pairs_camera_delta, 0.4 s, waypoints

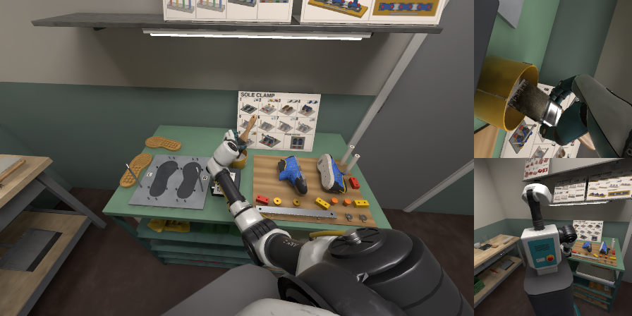R 15 -71 836, 65 -5 76, -66 -54 53, 45, tips 15 16 124, 23 76 126, 6 76 125, -10 43 56, -22 42 51. Base. Head -30 45. Camera 670, 0 -70 -71

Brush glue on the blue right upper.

position x=+47 y=-40 z=-24 rotation rx=+0.4 ry=+2.9 rz=+7.6 grip=-14 thumb thumb_x=+1 thumb_y=+31 thumb_z=-8 index index_x=-2 index_y=-16 index_z=-3 middle middle_x=+0 middle_y=-15 middle_z=-5 ring ring_x=+0 ring_y=+0 ring_z=+0 little little_x=+0 little_y=+0 little_z=+0 | base forward=+0 left=+0 turn_left=+0.0 | head pan=+0.1 tilt=+0.0
